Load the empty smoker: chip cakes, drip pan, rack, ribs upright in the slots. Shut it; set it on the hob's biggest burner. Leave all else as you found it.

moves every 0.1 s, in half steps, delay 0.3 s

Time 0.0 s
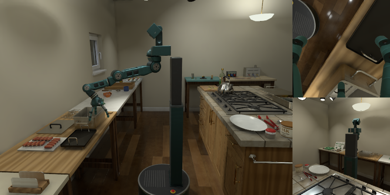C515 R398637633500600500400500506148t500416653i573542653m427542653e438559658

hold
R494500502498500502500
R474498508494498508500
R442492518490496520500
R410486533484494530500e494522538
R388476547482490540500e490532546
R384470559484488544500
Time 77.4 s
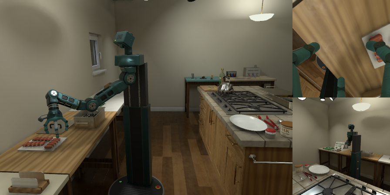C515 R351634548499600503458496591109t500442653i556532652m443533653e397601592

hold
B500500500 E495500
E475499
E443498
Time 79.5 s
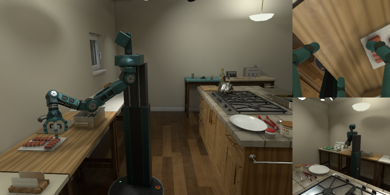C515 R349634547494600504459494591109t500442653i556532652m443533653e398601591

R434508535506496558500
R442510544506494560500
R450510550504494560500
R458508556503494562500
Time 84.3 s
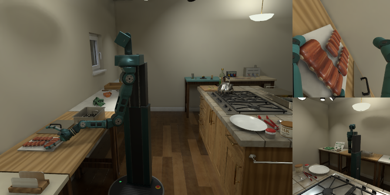C515 R321659584402517507497450587148t500415652i566538653m413550643e438642620

Rt500518505i486492499
Rt500514503i490494498
R500500502498502500500t500509502i493496497
hold
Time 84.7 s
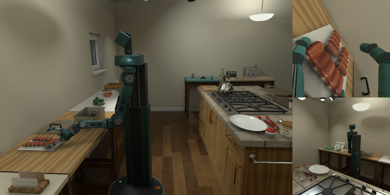C515 R321659584402517507497450587136t500422656i543525655m413551643e438642620

hold
R500478498
R500454498
R500434498
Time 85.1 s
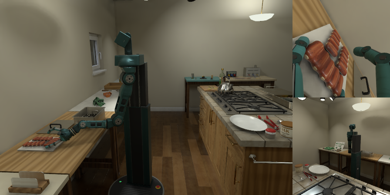C515 R320659584402517507498451587129t500418654i532519653m414550643e438642620

R500422500
R500402500
R500388502
R498378504504500502500
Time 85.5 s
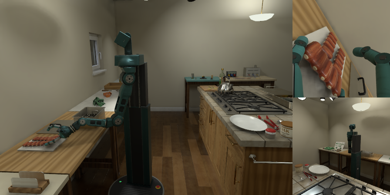C515 R321652584402518507497451587129t500417654i532518652m414550643e438641619

R494376512510498504500
R485382527523496513500
R476398541537494518500
R472428551549494520500
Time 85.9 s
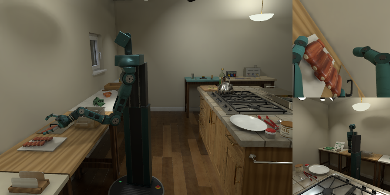C515 R320630584402517507497450587129t500417654i532518652m414550643e432639617

R470452555555492522500
R474470555557490520500
R478476553559490518500
R480480551559490514500
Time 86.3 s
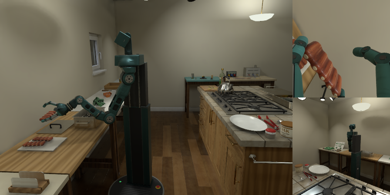C515 R316608592400505506501431572129t500417654i532518652m414550643e423635617

R482486549560488510500
R486490549560488508500
R490496550560488506500
R492500550560486502500
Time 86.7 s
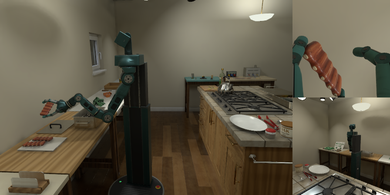C515 R311603603400491497507408538129t500417654i532518652m414550644e420634621

R494506550560486500500
R496512554560486498500
R500518554560486494500
R506522558558484490500
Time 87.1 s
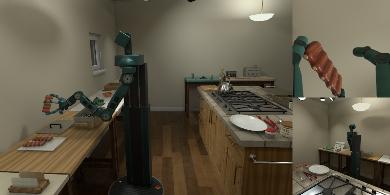C515 R308602613402491483510401497129t500416654i532518652m414549644e417632626

R510526560559484488500
R513530565559482486500
R517534569557482482500
R523536573555482480500
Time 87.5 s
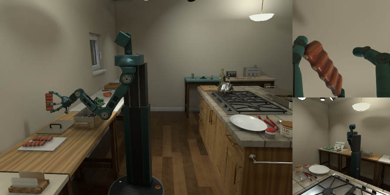C515 R308606624404504471509410456129t500416654i532518652m414549644e415631631

R529538577555482478500
R535538579553480474500
R543540584551480470500
R549540586549480470500
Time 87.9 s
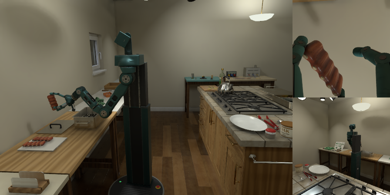C515 R312614638411529466507434425129t500416654i532518652m415549644e413630637

R556538588547480468500
R562534593546478464500
R568530593544478462500
R574528593540478460500
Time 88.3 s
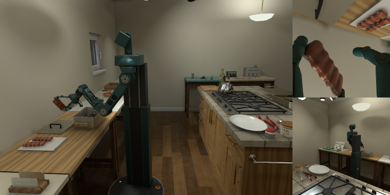C515 R320623656424558469510464407129t500416654i532518652m415549644e412628644

R580524591538478460500
R584518590534478459500
R585512586530478459500
R579506575526480461500
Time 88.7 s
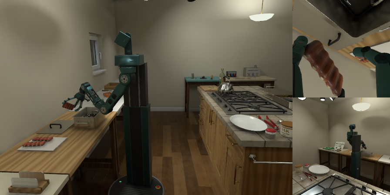C515 R335631676448583481519489402129t500416654i532518652m415549644e413626650

R569504563521484467500
R552502546515488475500
R537498532509492482500
R519498515
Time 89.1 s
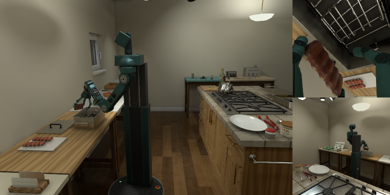C515 R353634694476597495533503406129t500416654i532518652m415549644e414625657

R506498504502498498500
hold
hold
Ri490494500
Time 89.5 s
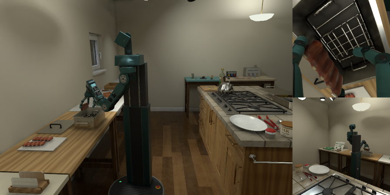C515 R362634701490599501539505408129t500416654i532518652m415549644e414624659

Ri493496502
Ri484491494
Ri484491493
Ri484491492
